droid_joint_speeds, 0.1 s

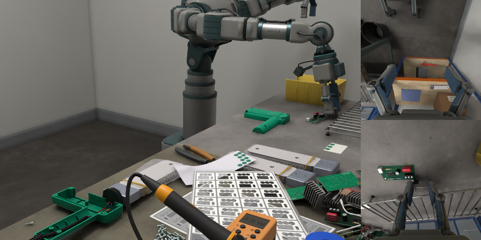R joints 105 41 -93 55 86 -74 24, 725 -400 32, 26 -3 -96, 17 99 1, 32. L joints 130 53 -82 116 -63 108 -111, 415 221 241, 1 0 -100, 0 100 0, 96. Torso joints 174. Base. Camera 1043 -1604 375, -56 77 -31, 81 58 0

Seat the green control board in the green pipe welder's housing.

[0.04, 0.00, 0.02, -0.01, 0.00, -0.06, -0.01, 1.00, 0.00, 0.00, 0.00, 0.00, 0.00, 0.00, 0.00, 0.00, 0.000, 0.000, 0.000, 0.00]
